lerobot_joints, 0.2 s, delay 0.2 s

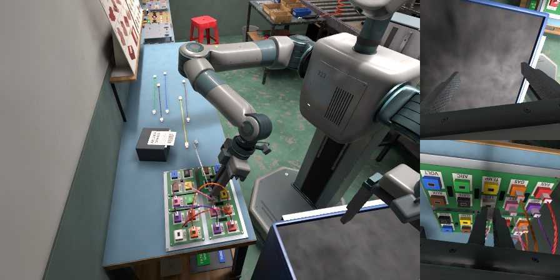R joints 96 11 -98 111 -112 90 -59, 593 28 866, 44 -7 -90, 33 94 9, 13. L joints 128 68 -101 117 -66 106 -130, 452 400 1063, 0 0 -100, 0 -100 0, 128. Torso joints 591. Base. Camera 805 403 1509, -33 -63 -70, -88 47 -1
{"right_j1.pos": 96.5, "right_j2.pos": 11.2, "right_j3.pos": -98.3, "right_j4.pos": 110.6, "right_j5.pos": -111.7, "right_j6.pos": 89.6, "right_j7.pos": -58.7, "right_grip.pos": 10, "left_j1.pos": 128.4, "left_j2.pos": 68.2, "left_j3.pos": -100.6, "left_j4.pos": 116.6, "left_j5.pos": -65.8, "left_j6.pos": 106.0, "left_j7.pos": -129.6, "left_grip.pos": 100, "t1.pos": 590.6, "forward.pos": 0.0, "left.pos": 0.0, "turn_left.pos": 0.0}

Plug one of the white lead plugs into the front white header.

{"right_j1.pos": 95.9, "right_j2.pos": 11.2, "right_j3.pos": -98.9, "right_j4.pos": 110.2, "right_j5.pos": -112.4, "right_j6.pos": 89.1, "right_j7.pos": -59.2, "right_grip.pos": 0, "left_j1.pos": 128.4, "left_j2.pos": 68.2, "left_j3.pos": -100.6, "left_j4.pos": 116.5, "left_j5.pos": -65.8, "left_j6.pos": 106.0, "left_j7.pos": -129.6, "left_grip.pos": 100, "t1.pos": 590.6, "forward.pos": 0.1, "left.pos": 0.0, "turn_left.pos": 0.0}
